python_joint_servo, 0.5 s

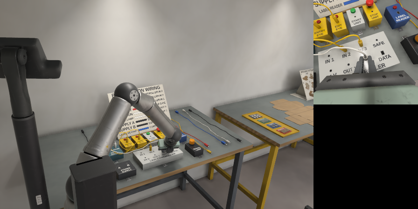R joints 58 40 -20 104 78 45 -119, 319 -528 61, 59 -16 -79, -26 -96 0, 13. Torso joints 514. Base. Camera -748 166 882, 79 -47 -39, -50 -87 3
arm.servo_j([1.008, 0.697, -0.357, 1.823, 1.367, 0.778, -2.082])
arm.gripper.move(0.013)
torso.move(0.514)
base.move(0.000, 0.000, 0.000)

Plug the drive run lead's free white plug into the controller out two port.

arm.servo_j([1.000, 0.701, -0.365, 1.818, 1.348, 0.774, -2.061])
arm.gripper.move(0.038)
